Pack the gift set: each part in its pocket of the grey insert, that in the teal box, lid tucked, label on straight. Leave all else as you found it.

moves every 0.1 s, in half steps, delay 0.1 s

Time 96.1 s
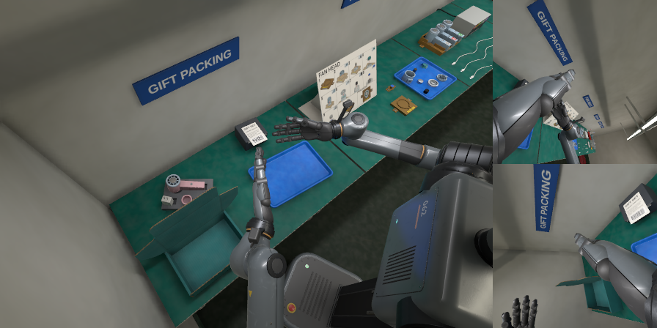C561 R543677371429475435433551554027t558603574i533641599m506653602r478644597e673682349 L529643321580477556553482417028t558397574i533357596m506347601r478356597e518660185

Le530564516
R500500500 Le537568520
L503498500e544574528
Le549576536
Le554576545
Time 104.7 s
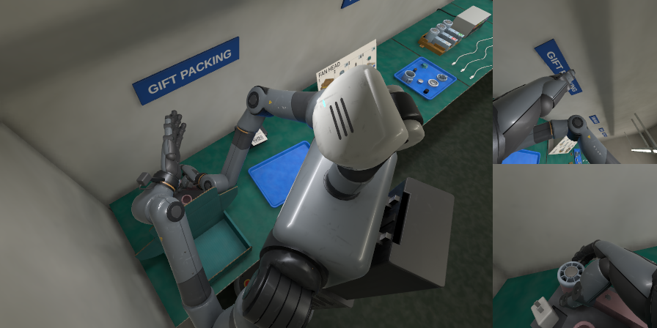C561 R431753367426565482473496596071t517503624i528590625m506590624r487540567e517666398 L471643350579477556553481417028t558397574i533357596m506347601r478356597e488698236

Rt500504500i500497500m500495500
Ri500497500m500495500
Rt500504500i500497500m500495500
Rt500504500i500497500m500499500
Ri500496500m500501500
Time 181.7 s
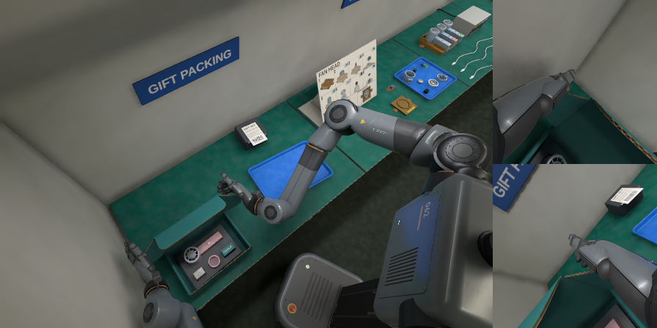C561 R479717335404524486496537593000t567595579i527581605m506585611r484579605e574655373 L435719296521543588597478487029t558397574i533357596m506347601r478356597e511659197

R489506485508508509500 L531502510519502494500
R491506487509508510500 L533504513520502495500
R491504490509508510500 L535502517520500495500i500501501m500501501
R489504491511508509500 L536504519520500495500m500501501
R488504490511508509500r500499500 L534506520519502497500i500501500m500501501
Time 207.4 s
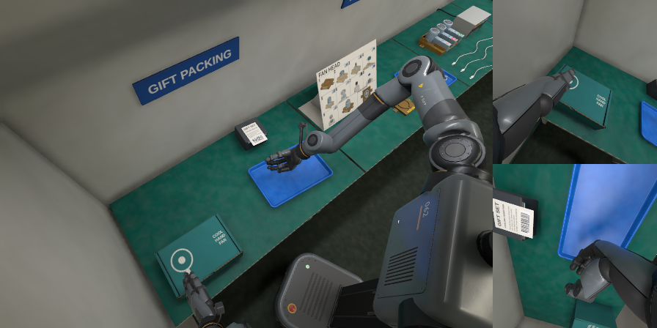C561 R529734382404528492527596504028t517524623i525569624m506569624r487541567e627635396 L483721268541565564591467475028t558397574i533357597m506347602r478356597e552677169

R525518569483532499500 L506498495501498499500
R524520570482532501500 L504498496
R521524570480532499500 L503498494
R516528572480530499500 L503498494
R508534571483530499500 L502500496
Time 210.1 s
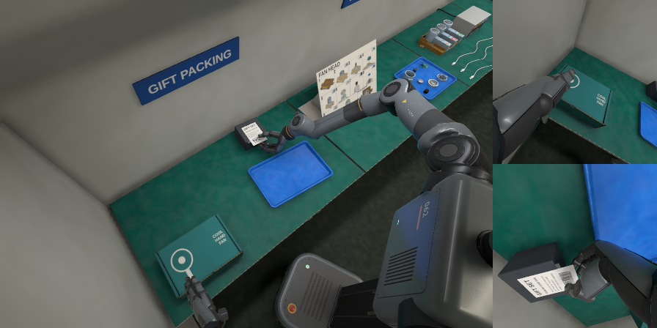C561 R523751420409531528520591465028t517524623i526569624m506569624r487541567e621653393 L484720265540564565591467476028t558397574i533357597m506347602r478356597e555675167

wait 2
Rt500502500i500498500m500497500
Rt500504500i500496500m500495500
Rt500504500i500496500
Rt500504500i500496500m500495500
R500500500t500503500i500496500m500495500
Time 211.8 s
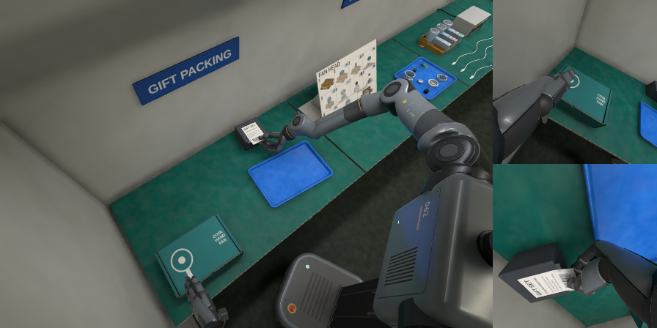C561 R523751420409531528520591465000t517535624i524552625m506552625r487541567e621653393 L485720265540564565591467476028t558397574i533357597m506347602r478356597e555675167

Rt501509497i500497498m500495497r500500497
hold
Ri500497499m500495498r500500497
Rm500494497r500500497
hold
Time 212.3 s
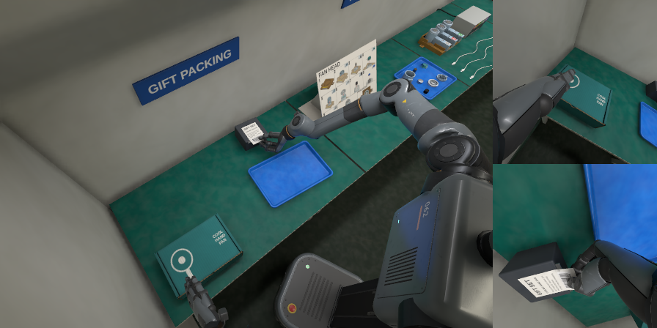C561 R523751420409531528520591465000t517537623i524550623m506552625r487541563e621653393 L484720265540564565591467476028t558397574i533357597m506347602r478356597e555675167

Rt501509497r500500497
R501496499
R505478493r500500497
R509454486r500501497
R515430475i500496499m500497499
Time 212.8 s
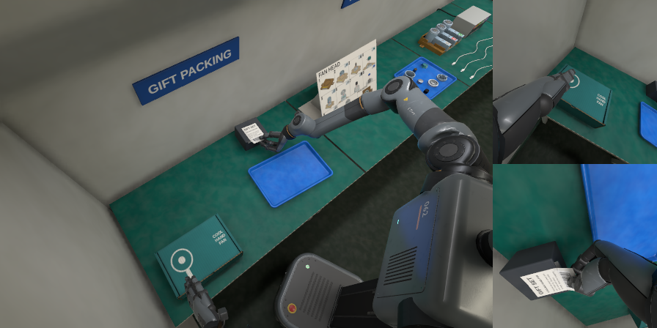C561 R523750419409531528520591465000t517537623i524550624m506550624r487541559e622651393 L484720265540564565591467476028t558397574i533357597m506347602r478356597e555675167

R517420463 L501500499
R508424449501500504500r500501499
R492438437502500509500
R471468424504500516500
R456492413505500520500
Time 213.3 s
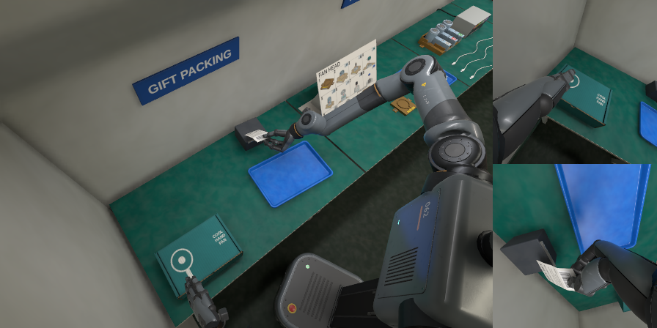C561 R525729406408526529516593466000t517537623i524550624m506550624r486542557e628634396 L485720265540564565591467476028t558397574i533357597m506347602r478356597e555675167

R452506409506500522500e502578490
R449506408506500522500
R453506407503500519500
R455504406504500516500
R456502404504498510500i500495498
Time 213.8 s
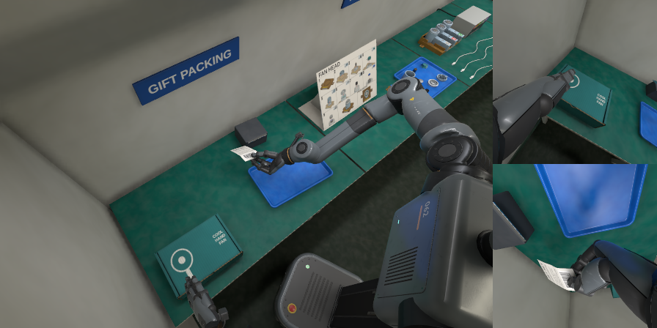C561 R511730381405508530499596470000t517537623i524550624m506550624r486542557e626652393 L485720265540564565591467476028t558397574i533357597m506347602r478356597e555675167

R461498403503498506500 L499500501500502500500
R462494405500496503500 L491502505497508500500
R465492402 L484504512493514501500
R465488402497496497500 L475508520490522501500
R465488402497496494500 L472510526489528502500
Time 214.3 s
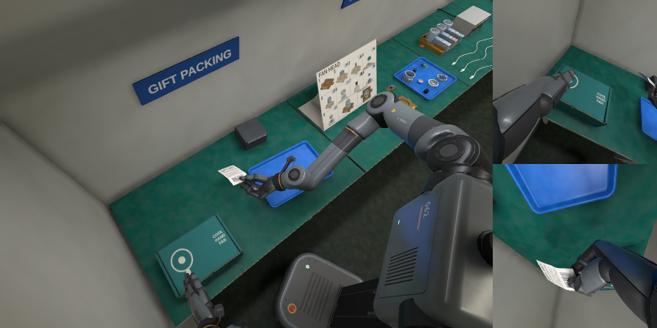C561 R501728354404504528495596471000t517537623i524550624m506550624r486542557e613662389 L482721267545567559589467470028t558397574i533357597m506347602r478356597e551675168

R464488403499496493500 L472508528490530504500
R466488404499496493500 L476506530490532504500
R466486404498496491500 L481504533491534502500
R464488403499496490500 L487502533493534504500
R461490403501496489500 L493500534494534505500
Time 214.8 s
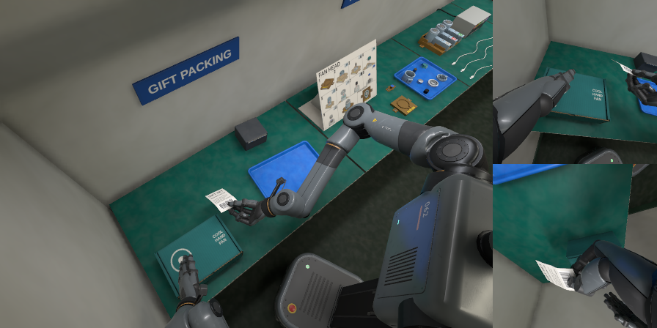C561 R491725327404511524503595470000t517537623i524550624m506550624r486542557e595667381 L477723275558572537577465447028t558397574i533357597m506347602r478356597e534675179

R459492405501496489500 L495498537496534504500
R458494406499498487500 L498492537496534501500
R458498406499498487500 L501488537496532501500
R459508410501498486500 L505482536497532503500
R464518422501498486500 L508478536499534501500
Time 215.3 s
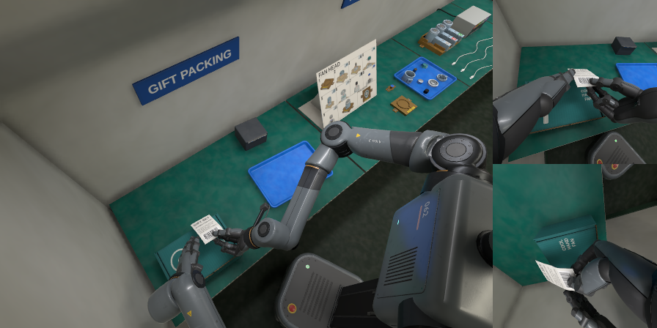C561 R481724303405520522513595471000t517537623i524550624m506550624r486542557e575669364 L476722283565575516560464428028t558397574i533357597m506347602r478356597e522674193

R477528445 L510480534497534500500
R487532471500498497500 L511488533497530500500
R496522490 L507506526499522499500
R500508500499500499500t499508498i500494497m500498499 L504522516499512499500
L504518507500506500500
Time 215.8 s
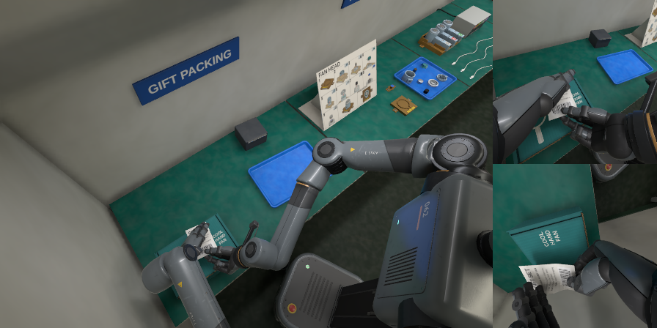C561 R475731291406527521520594471000t518538623i524551624m506550624r486542557e567670350 L479720291566575495536462415028t558397574i533357597m506347602r478356597e515672205

hold
hold
hold
L500500500
hold
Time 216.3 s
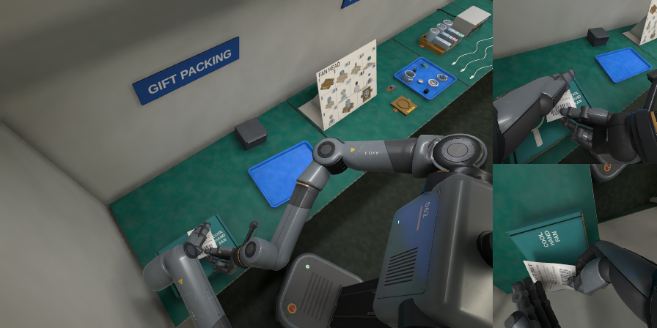C561 R475731290406527521521593471000t518538623i524551624m506551624r486542557e567671350 L479721292566575494535462414028t558397574i533357597m506347602r478356597e515673207

R500502500500498500500
R501506499499496499500
R500512500496494496500
R501514501494492497500
R500512503494492497500
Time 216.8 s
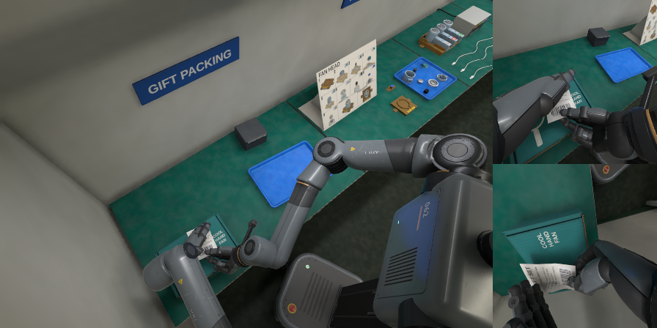C561 R475733290406529517523592470000t518538623i524551624m506551624r486542557e567670350 L479721292566575494535462414028t558397574i533357597m506347602r478356597e515673207

R501512501496492496500
R500512500496494496500
R499512499494494497500t499507498m500497499
R500508500496494498500
hold
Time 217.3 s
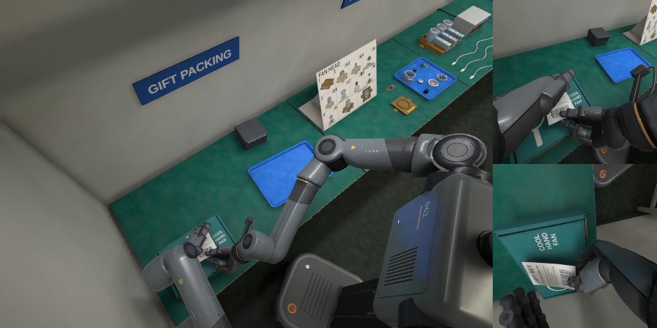C561 R475736290406533510528590468000t517538623i524551624m506551625r486542557e568670352 L479721292566575494535462414028t558397574i533357597m506347602r478356597e515673207

hold
R500500500
hold
R500496500500498500500
R501492501500494500500
R501490504500490500500
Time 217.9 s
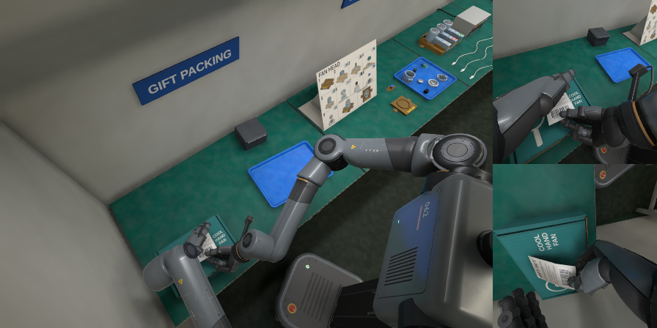C561 R475736290406533508529590468000t517538623i524551624m506551625r486542557e568670353 L479721292566575494535462414028t558397574i533357597m506347602r478356597e515673207

R501494504500488500500
R501500501500490500500
R501506501
R500510500
R501512499
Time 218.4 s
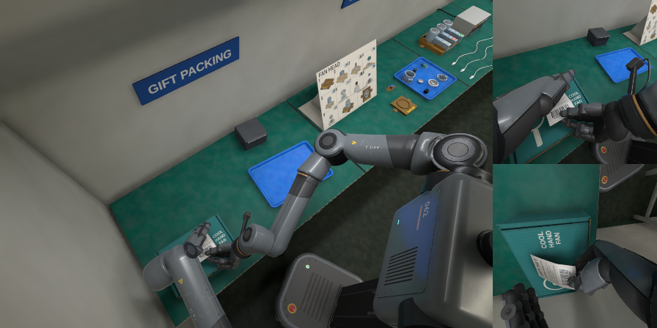C561 R475736291406533500531590470000t517538623i524551624m506551625r486542557e568668356 L479721292566575494535462414028t558397574i533357597m506347602r478356597e515673207

R501508499
hold
hold
L503520497
L504540496
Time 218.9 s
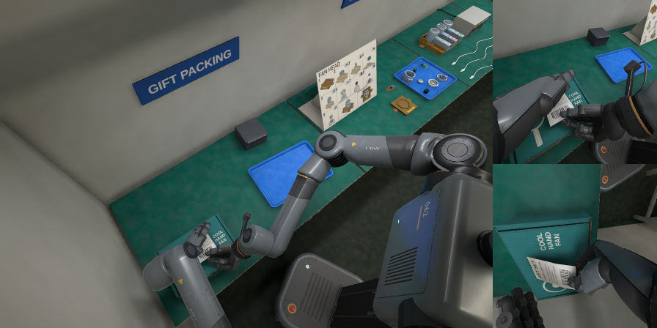C561 R475738290406533500531590470000t517538623i524551624m506551625r486542557e569669355 L479721292566575494535462414028t558397574i533357597m506347602r478356597e515673207

R500502500 L506552495
L506552495
R501504501 L504544499
L501534499
L501528499
